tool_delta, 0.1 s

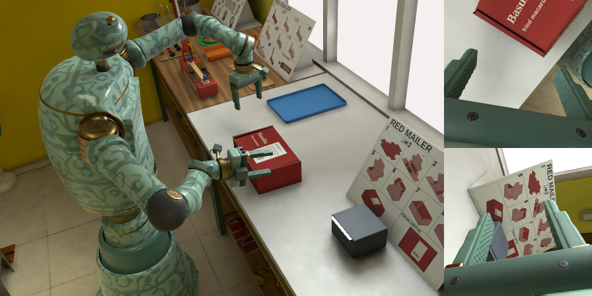R 28 855 1098, 94 16 29, 15 -99 5, 60. L -11 835 1441, 1 100 -1, -80 0 -60, 90. Base. Camera 1845, -7 58 81, 99 13 0

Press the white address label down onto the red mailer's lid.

done
